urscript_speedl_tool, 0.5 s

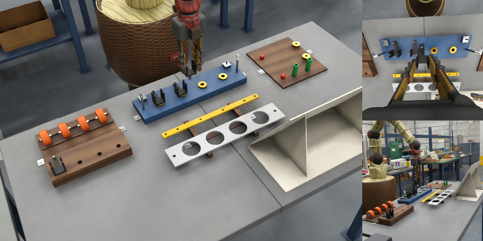R -16 840 1017, -2 100 -1, 88 2 47, 36. Camera 992, -4 73 68, 100 5 0

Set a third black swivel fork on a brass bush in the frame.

speedl(in_tool([0.018, 0.085, 0.085, 0.00, 0.00, 0.00]), a=5)
rq_move(200)
